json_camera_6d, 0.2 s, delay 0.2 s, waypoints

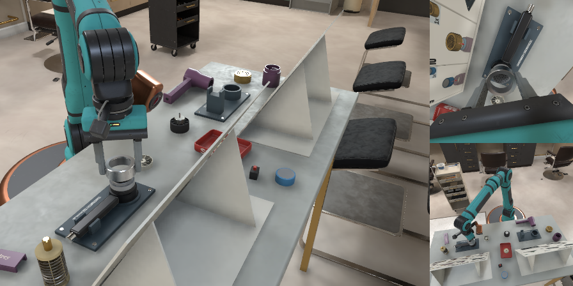R -184 45 761, -4 84 54, -98 6 -17, 57. Camera 537, 4 -84 -54
{"arm": {"position": [-0.184, 0.045, 0.761], "rotation": [0.179, 0.535, -0.825, -0.983, 0.060, -0.174], "gripper": 0.057}}

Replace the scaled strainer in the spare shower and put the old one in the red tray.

{"arm": {"position": [-0.183, 0.050, 0.765], "rotation": [0.199, 0.535, -0.821, -0.979, 0.072, -0.190], "gripper": 0.047}}
